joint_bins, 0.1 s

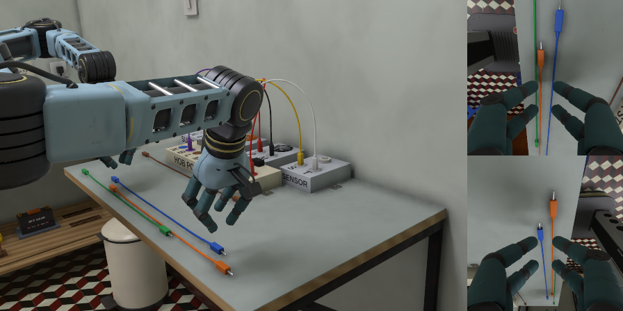R joints 103 103 -109 119 -76 78 17, 346 -370 886, 3 35 -94, -100 4 -2, 18, tips 18 -17 131, 19 17 131, -19 17 131, -19 -17 131. L joints 100 35 -105 126 -90 70 92, 340 43 885, 1 -13 -99, 100 3 1, 18, tips 19 17 131, 19 -16 131, -19 -17 131, -19 17 131. Torso joints 646. Base. Camera -4 -941 1199, 54 78 -30, 81 -58 -7

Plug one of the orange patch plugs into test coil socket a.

127 127 124 129 124 123 129 41 128 128 128 128 128 128 128 128 128 128 128 128 125 126 125 126 125 127 128 40 128 128 128 128 128 128 128 128 128 128 128 128 128 128 128 128
